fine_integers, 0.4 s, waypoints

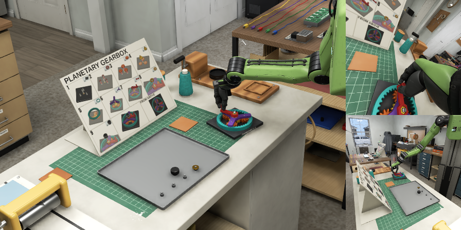R 472 -478 67, -2 -1 -100, 54 -84 0, 4, tips 17 38 124, 24 57 126, 5 56 125, -10 43 56. Base. Camera 203 1201 1060, 23 -83 -52, -97 -23 -6
47172,-47755,6678,30080,8845,-426,380,1660,3773,12442,2363,5723,12561,530,5582,12458,-999,4305,5589,0,0,0

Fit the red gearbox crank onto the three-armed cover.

44635,-50347,6682,30735,6182,-317,0,1417,4185,12324,2277,5270,12388,631,5469,12453,-1000,4207,5804,0,0,-6
